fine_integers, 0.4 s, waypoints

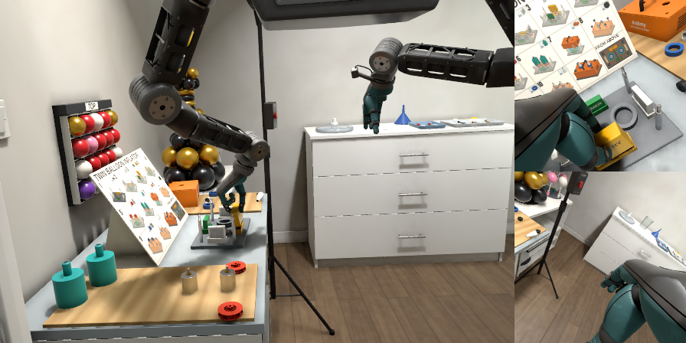R 370 -139 324, 0 0 -100, 100 -1 0, 96, tips 15 -12 123, 21 106 124, 4 106 125, -13 107 122. L 381 280 83, 12 -17 -98, -3 -99 17, 7, tips 15 -31 124, 15 -62 125, 7 -45 63, -10 -43 56. Base. Camera -834 117 476, 97 7 -22, 6 -100 -6
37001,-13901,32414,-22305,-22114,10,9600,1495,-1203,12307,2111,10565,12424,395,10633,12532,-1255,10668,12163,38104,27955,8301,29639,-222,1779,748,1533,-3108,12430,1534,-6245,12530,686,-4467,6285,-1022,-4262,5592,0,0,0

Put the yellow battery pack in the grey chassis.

37017,-13882,32422,-22304,-22113,4,9600,1492,-1200,12307,2112,10562,12425,393,10631,12533,-1256,10666,12164,38174,28189,7704,29639,-220,1779,0,1713,-4829,11909,1816,-4535,11937,684,-4473,6282,-1021,-4266,5585,5,-1,1
